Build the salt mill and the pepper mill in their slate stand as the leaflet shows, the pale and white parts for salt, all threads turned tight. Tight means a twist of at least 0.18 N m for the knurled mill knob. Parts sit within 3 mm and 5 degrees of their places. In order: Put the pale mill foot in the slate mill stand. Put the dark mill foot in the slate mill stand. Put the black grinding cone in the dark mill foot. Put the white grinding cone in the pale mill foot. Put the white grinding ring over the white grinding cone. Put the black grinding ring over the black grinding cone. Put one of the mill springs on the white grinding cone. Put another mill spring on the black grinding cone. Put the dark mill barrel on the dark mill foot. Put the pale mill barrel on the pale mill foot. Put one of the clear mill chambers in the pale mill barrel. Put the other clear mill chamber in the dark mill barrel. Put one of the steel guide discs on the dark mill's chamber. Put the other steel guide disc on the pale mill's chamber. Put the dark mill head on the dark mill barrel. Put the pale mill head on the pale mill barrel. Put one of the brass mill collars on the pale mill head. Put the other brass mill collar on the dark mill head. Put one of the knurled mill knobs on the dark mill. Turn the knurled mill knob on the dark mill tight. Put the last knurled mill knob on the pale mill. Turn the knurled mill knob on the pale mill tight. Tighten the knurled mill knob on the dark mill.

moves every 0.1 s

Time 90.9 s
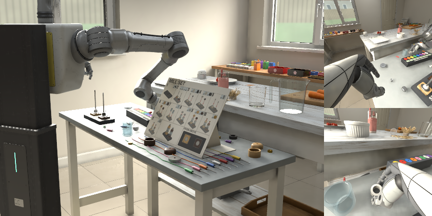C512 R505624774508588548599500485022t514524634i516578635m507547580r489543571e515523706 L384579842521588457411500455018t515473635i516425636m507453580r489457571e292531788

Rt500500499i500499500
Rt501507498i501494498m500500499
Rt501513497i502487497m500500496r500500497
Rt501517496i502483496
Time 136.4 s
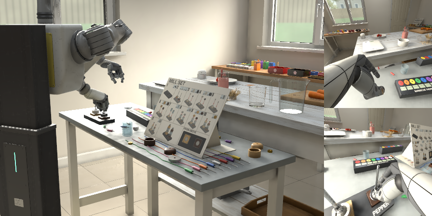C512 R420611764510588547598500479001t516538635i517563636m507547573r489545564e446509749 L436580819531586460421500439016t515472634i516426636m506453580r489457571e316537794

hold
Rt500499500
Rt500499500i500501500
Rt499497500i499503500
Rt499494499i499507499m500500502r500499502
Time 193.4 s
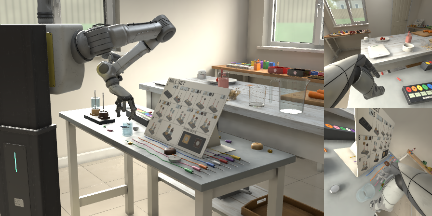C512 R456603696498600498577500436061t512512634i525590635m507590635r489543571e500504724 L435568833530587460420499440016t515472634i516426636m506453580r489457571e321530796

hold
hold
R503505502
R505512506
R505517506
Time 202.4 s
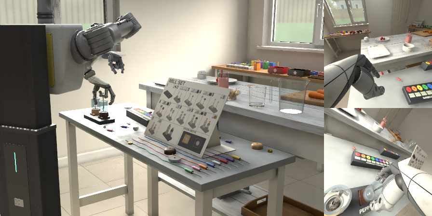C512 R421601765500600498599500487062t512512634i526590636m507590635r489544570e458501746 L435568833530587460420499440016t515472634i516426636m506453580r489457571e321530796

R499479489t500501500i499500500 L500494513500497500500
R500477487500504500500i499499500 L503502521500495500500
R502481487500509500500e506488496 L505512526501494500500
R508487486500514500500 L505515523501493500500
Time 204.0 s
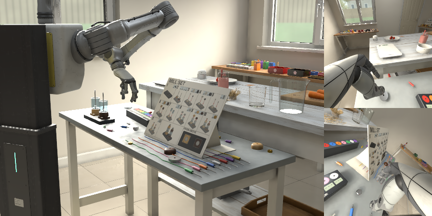C512 R460587720499600500563501422061t512512634i525589636m507590635r489543571e505489714 L437573846534587464428500431016t515472634i516426636m506453580r489457571e328532796

R539505459499511500500
R537506459500511499500e530500453
R535508459500510499500e525500453
R534510458499508499500
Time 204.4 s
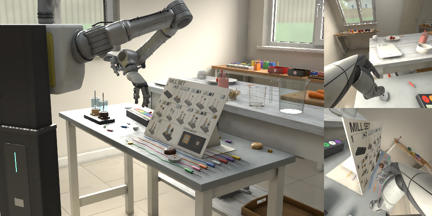C512 R476590703499600501550501413060t512512634i525589636m507590635r489543571e518488693 L437573846534587464428500431016t515472634i516426636m506453580r489457571e328532796

R533511457499508499500
R530512456500507499500e520510445
R528513455500506499500e517513442
R525514453499506499500e513511442
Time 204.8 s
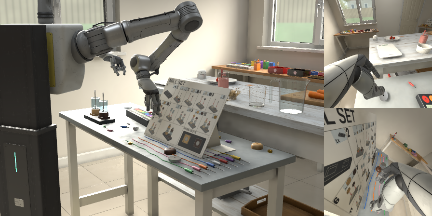C512 R489596685499600501540501409060t512512634i525589636m507590635r489543571e527492668 L437573846534587464428500431016t515472634i516426636m506453580r489457571e328532796

R522514452499505499500e508512441
R519512451500504499500
R517512450500504499500
R515511449500504499500e493503443
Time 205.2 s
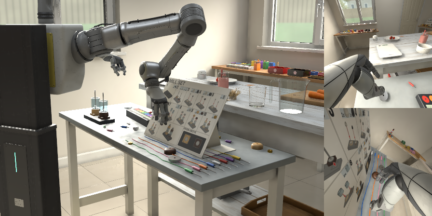C512 R498601667499600501535501406060t512512634i525589636m507590635r489543571e528495642 L437573846534587464428500431016t515472634i516426636m506453580r489457571e328532796

R513510448499504499500
R511509447499503499500
R510509448500502499500
R508509447500503500500
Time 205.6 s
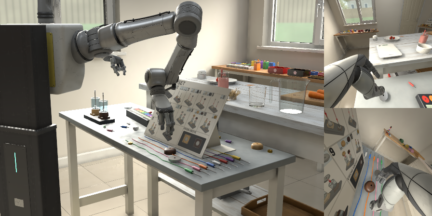C512 R504606642500600501530501405060t512512634i525589636m507590635r489543571e522493618 L437573846534587464428500431016t515472634i516426636m506453580r489457571e328532796

R507509447
R507510447500502499500
R506510449500502499500e484488480
R504510458499502499500e493491493
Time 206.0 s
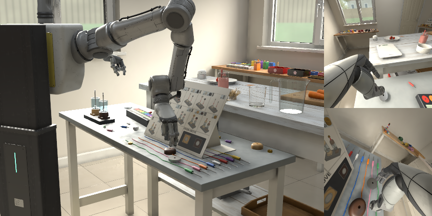C512 R507611620500600501527501404060t512512634i525589636m507590635r489543571e513488604 L437573846534587464428500431016t515472634i516426636m506453580r489457571e328532796

R503509469e500496502
R501506483e503498504
R500503492500501500500
hold
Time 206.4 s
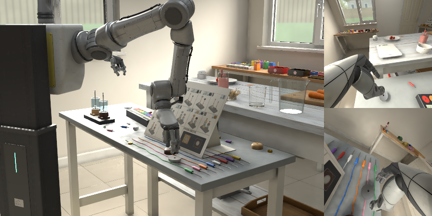C512 R508614611500600500525500403060t512512634i525589636m507590635r489543571e512487605 L437573846534587464428500431016t515472634i516426636m506453580r489457571e329532796

hold
hold
hold
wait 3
R498499500
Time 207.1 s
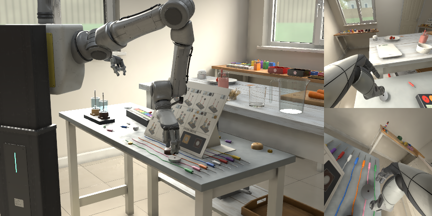C512 R508614611500600500525500403060t512512634i525589636m507590635r489543571e513487605 L437573846534587464428500431016t515472634i516426636m506453580r489457571e328532796

hold
hold
hold
R504505500
R508512501
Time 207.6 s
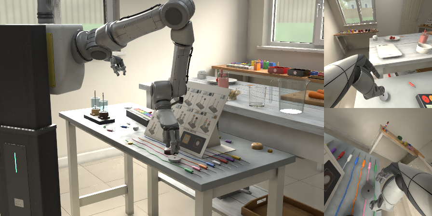C512 R509615611500600501525500403060t512512634i525589636m507590635r489543571e513488605 L437573846534587464428500431016t515472634i516426636m506453580r489457571e328532796

R507517501
R504518500
R501516499
R499512499
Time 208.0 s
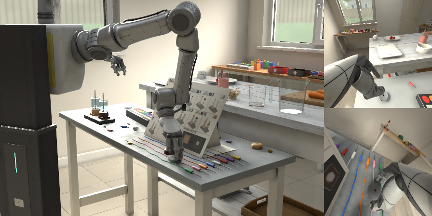C512 R511622611500600500525500403060t512512634i525589636m507590635r489543571e519494612 L437573846534587464428500431016t515472634i516426636m506453580r489457571e328532796

R499506500
hold
hold
Rt500502500i500499500m500498500
Rt501505500i500495500m500495500
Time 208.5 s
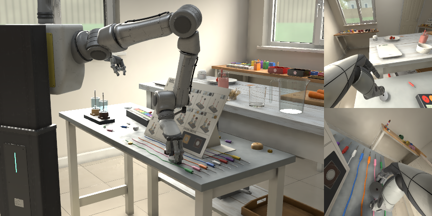C512 R511625611500600500525500403060t512513634i525589636m507589635r489543571e520495614 L437573846534587464428500431016t515472634i516426636m506453580r489457571e328532796

Rt501508500i500492500m500492500
Rt502510500m500495500
Rt501504500i500495500m500495500
Rt500499500i500499500m500499500
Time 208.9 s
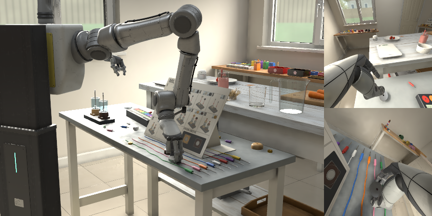C512 R511625611500600500525500403045t514520634i525582636m507582635r489543571e520495614 L437573846534587464428500431016t515472634i516426636m506453580r489457571e328532796

Rt501513497i500492498m499493498r500500499
Rt502529493i499486497m499487496r500500497
Rt503537489i498482496m499483495
Rt503533490i498484496m500484495r500500497
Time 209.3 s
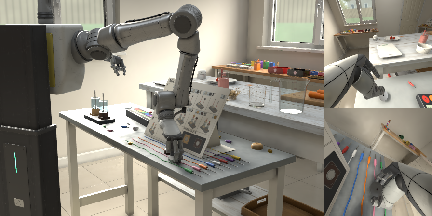C512 R511625611500600500525500403041t514522634i525579635m506581635r489543568e520495614 L437573846534587464428500431016t515472634i516426636m506453580r489457571e328532796

Rt503532490i498483496m500483495r500500497
Rt502528492i499485497m500485496r500500497
Rt502525493i499486497m500486496r500500497
R499498499t501520495i499489498m500489497r500501497
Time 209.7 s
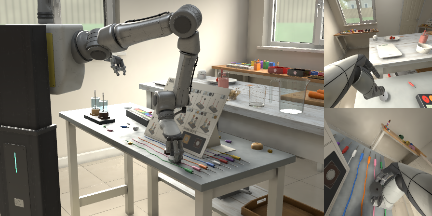C512 R511625611500600500525500403041t514522634i526579635m507581635r490543564e520495614 L437573846534587464428500431016t515472634i516426636m506453580r489457571e328532796

R499489499t501517497i498491499m499490498r500501497
R498479502t500515497i498492499m499491498
R493476513500505500500t500515497m500492498r500501498
R487479526500509500500t500514497i499493498m500493498
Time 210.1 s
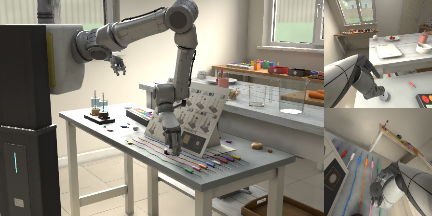C512 R510617615500600500520500402042t514521634i525579635m507580635r489545561e516490609 L437573846534587464428500431016t515472634i516426636m506453580r489457571e328532796

R483482539500510500500t500514497r500501499
R481484547500509500500t501516497i499492499m500492498r499502499
R479486550500508500500t501521496i499490499m500490498
R477487550500507500500t501524495i499489498m500489497
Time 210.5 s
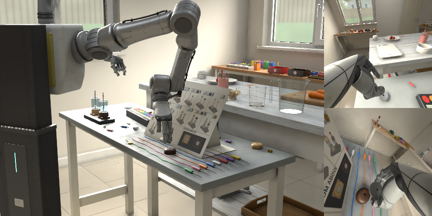C512 R502610634500600500508500400042t514521634i526579636m507580636r489547560e520493614 L437573846534587464428500431016t515472634i516426636m506453580r489457571e328532796

R476487550501506500500t501523495
R477487550501506500500t501520496i499490498
R476487549500506501500t501518496i499491498m499490497
R475487549500506501500t501517496m499491497
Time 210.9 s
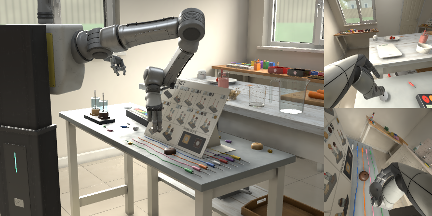C512 R493605655500600499499499400042t514521634i526579635m507580635r488547560e527500630 L437573846534587464428500431016t515472634i516426636m506453580r489457571e328532796

R475487549501506500500t500516497i499492499
R474487548501506500500t501517497m500492498
R472487547500506500500t501519496
R472487546500506500500t501519496e502511554
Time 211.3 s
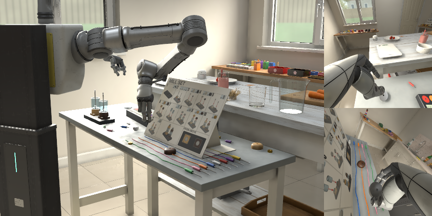C512 R482600675501600499490499400042t514521634i526579636m507580635r488547560e531506650 L437573846534587464428500431016t515472634i516426636m506453580r489457571e328532796

R471487546501505501500t501518497e499508552
R470486546501505501500t500517497e496507551
R469486545501506500500t500516497e493506551
R468487544501506500500t500516497e490504551
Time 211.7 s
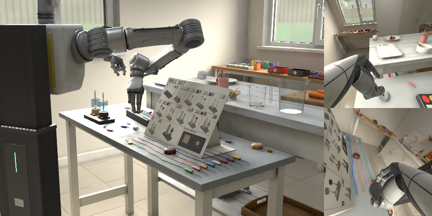C512 R470594695501600499483500402042t514521634i526579636m507580635r488547560e529509671 L437573846534587464428500431016t515472634i516426636m506453580r489457571e328532796

R468487544501505501500t500515497e488504548
R468487544501505501500t500515497i498493498m500493498
R467487544501505500500t500515497
R467488543501505500500t500515497
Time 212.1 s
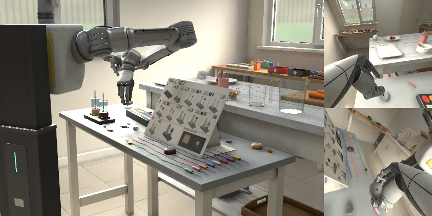C512 R457589714501600499476500403042t514521634i525579635m507580635r488547560e523510692 L437573846534587464428500431016t515472634i516426636m506453580r489457571e328532796

R466488543501505501500t500518497i499491499m500492498
R467488543501505501500t501520496i499490498m500490497
R467489543501505500500t501520496
R467489543501505500500t500519496
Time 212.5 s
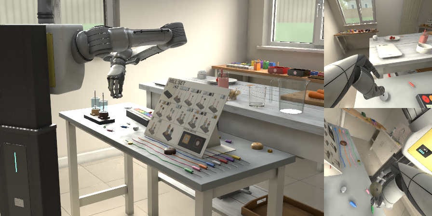C512 R443584732501600499469499405042t514521634i525579635m507580635r488547560e513511709 L437573846534587464428500431016t515472634i516426636m506453580r489457571e328532796

R466489543501504500500t500519496i499491498m500491497e469499538
R466490543501504500500t500518496e469497535
R467491543502505500500t500518497 Le503497500
R467491544502506500500t500519496m500491498
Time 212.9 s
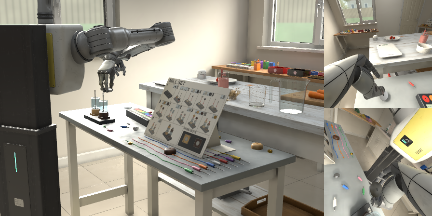C512 R429580750501600499463499407042t514521634i525579635m507580635r488547560e500511724 L437573846534587464428500431016t515472634i516426636m506453580r489457571e328532796

R467492544501506501500t500520496
R468496542501506501500t500520496
R474500534502506500500t500520496
R481503525502506500500t500519496
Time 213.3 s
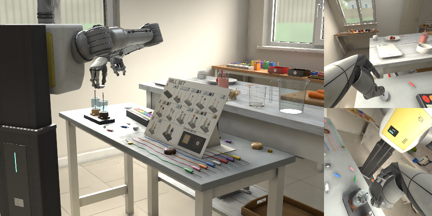C512 R416578767501600499455499411042t514521634i525579635m507580635r488547560e486512735 L437573847534587464428500431016t515472634i516426636m506453580r489457571e328531796

R490504514t500519496i499492499
R496502506501502500500t500519496
Rt500519496m500492498
Rt500518496
R501500499t500517497
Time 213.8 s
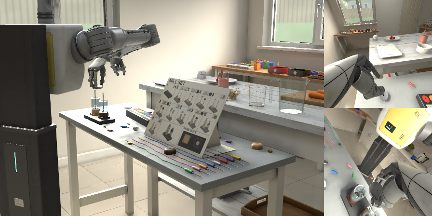C512 R414579769501600499452500412042t514521634i526579636m507580635r488547560e482513737 L437573846534587464428500431016t515472634i516426636m506453580r489457571e328531796

R501500499501500500500t500516497
Rt500516497
Rt500516497
Rt500516497i499492499
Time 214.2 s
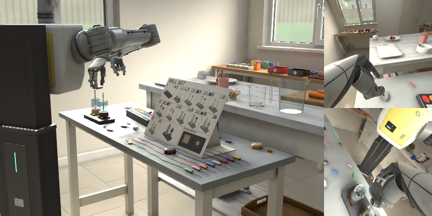C512 R415580770501600500452500412042t514521634i526579636m507580635r488547560e483513737 L437573846534587464428500431016t515472634i516426636m506453580r489457571e328531796

Rt500516497
Rt500516497
Rt500515497i499493498m500493498
Rt500515497
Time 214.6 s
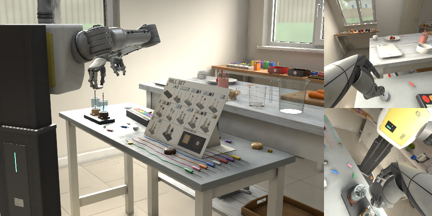C512 R415580770501600500452500412042t514521634i526579635m508580635r488547560e483513737 L437573846534587464428500431016t515472634i516426636m506453580r489457571e328531796

R501499497t500514497
Rt500517497i499492499m499492498
Rt500519496i499491498m499491497
Rt501521495m500490497
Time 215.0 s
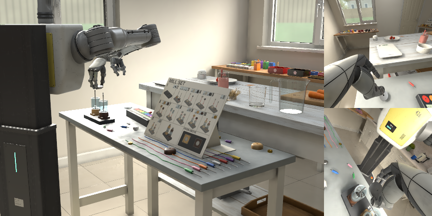C512 R415580769501600500452500412042t514521634i526579635m507580635r488547560e483513737 L437573846534587464428500431016t515472634i516426636m506453580r489457571e328531796

Rt500520496
R504500496t500520496
R512501492t500521495i498490498
R517504489t501521496
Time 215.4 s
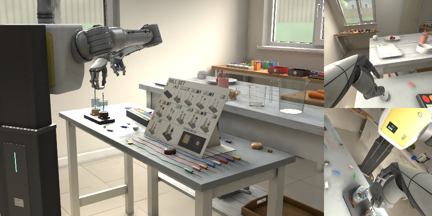C512 R418580768501600500452500412042t514521634i526579635m508580635r488547560e485513736 L437573847535587464428500431016t515472634i516426636m506453580r489457571e328531796

R515507490t501520496i498491499
R510510493t501520496
R504510496t501520496
R501512498t500519496i499491498m499491497
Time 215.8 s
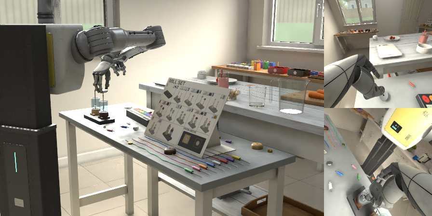C512 R421585765500600500452500412042t514521634i525579636m508580635r488547560e489515733 L437573846534587464428500431016t515472634i516426636m506453580r489457571e328531796

R500514499t500518496
R500518499t500517497m500492498
R500522498t500518497i499492499
R500522498t500519496
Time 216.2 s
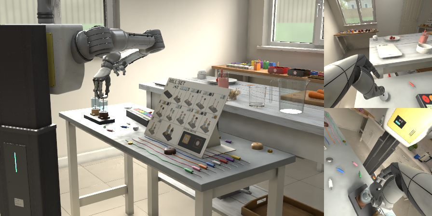C512 R421592765501600500452500412042t514521634i525579635m507580635r488547560e488520734 L437573846534587464428500431016t515472634i516426636m506453580r489457571e328531796

R500516499t500519496
R500509499t500517496
R500503499t500516497
Rt500516497i499492498
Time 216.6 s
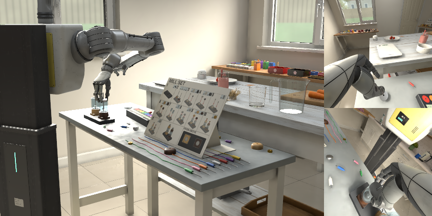C512 R421597765501600500452500412042t514521634i525579636m508580635r488547560e487523734 L437573846534587464428500431016t515472634i516426636m506453580r489457571e328531796

Rt500516497
Rt500516497
Rt500517497
Rt500519496i499491498m499491497
Rt500519496 Lt500501500i500499500m500500501
Rt500519496 Lt498509502i501489502m500499511
Rt500519496 Lt496523502i503476502m499485537
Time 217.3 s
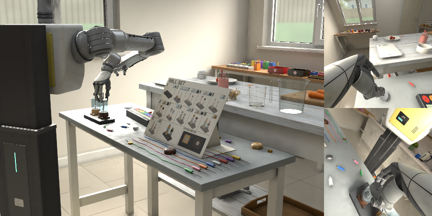C512 R421597765501600500452500412042t514521634i526579635m507580635r488547560e487523734 L437573846534587464428500431020t514474635i516422637m507454583r489457571e328531796

Rt500519496m500491498 Lt495530500i506469499m498461550
Rt500519496 Lt496528497i505477497m500440539
Rt500519496 Li506486497m501456516
Rt500519496 Lm502473502
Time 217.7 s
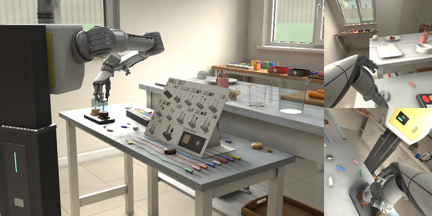C512 R421597766501600500452500412042t514521634i526579635m507580635r488547560e487523734 L437573846534587464428500431100t509509633i524389635m506396636r489457571e328531796

Rt500519496 Lm501489499
Rt500519496
Rt500510499i499496500m500495499 Lm500498500
Rt500499500i500499500m500499500
Ri500501500m500501500
hold
Rt500501500i500501500m500501500
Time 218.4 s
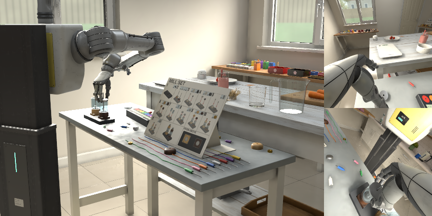C512 R421597766501600500452500412046t513519634i526581635m507582635r488547560e487523734 L437573846534587464428500431104t509510633i525388635m507387635r489457571e328531796

Rt500499500i500501500m500501500
Rt499496500i500505500m500505500
Rt499492500i500508500m500508500r500498505
Rt499494500m500506500r500499505
Rt500497500r500499506
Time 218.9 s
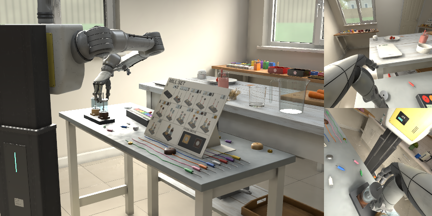C512 R421597766501600500452500412059t512512634i526588635m507589635r489545564e487523734 L437573846534587464428500431104t509510633i525388635m507387635r489457571e328531796

Rr501499505
Rr501499505
R498494500r500498504 L503497500501502501500t501495500i500505500m500504500
R494485502r500499502 L509493504504506504500t501491501i500509501m500507500
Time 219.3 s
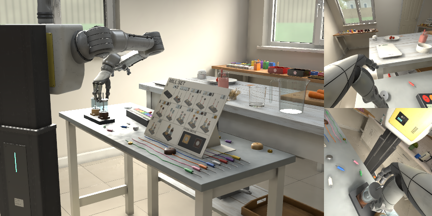C512 R421595766501600500452500412061t512512634i526589635m507589635r489544571e487522734 L437573847533587464426500432099t509506634i525392635m507390635r489457571e329531796

R490474502500498500500 L514496507507511506500t502489500i500510500m500510500
R489465500500496500500 L514507508509513507500t502490500i500510500m500510500
R491459493500493500500 L511521506510514507500t502490500i500510500m500511500
R495456483500490500500 L507532503511514507500t501494500i500510500m500511500
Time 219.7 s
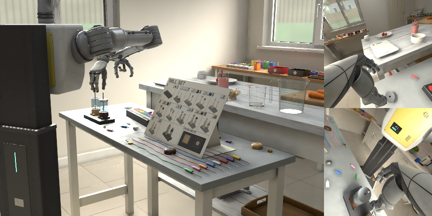C512 R417581765501600500459501409061t512512634i526589635m507589635r489543571e485515736 L442578851517594471415500448073t511493634i525405636m507403635r489457571e343529795

R504461472500489500500 L506541499512515506500t501494500i500505500m500505500
R515471464499489500500 L508546496512515506500t501495500i500504500m500505500
R524482460499490500500 L509550495513514505500t500496500m500502500
R531490460499492500500 L509552494513514505500t501487499i500507499m500507499r500499498
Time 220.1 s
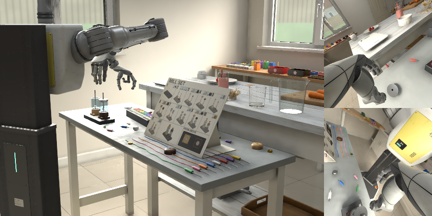C512 R423570750500600501474501404061t512512634i526589635m507589635r489543571e492506730 L445599851505599485405500467061t512487634i525411635m507409635r489457571e355537791

R530495466499493500500 L506548494511512504500t500499500i501500500m500502500r500500501
R523497474499494500500 L504538495509510502500i500498500r500500501
R514498483499496500500 L500524496507507501500
L498512497
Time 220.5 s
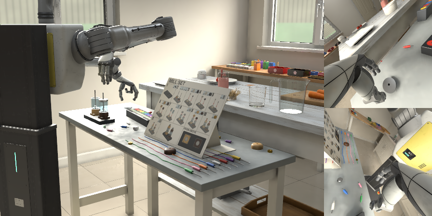C512 R432568741500600501481501402061t512512634i526589635m507589635r489543571e501504722 L447614850500600496402500480059t513486634i525411635m507411635r489457571e364544786

L498503498502501500500t500501500
R499500500
hold
L498498496500500500500
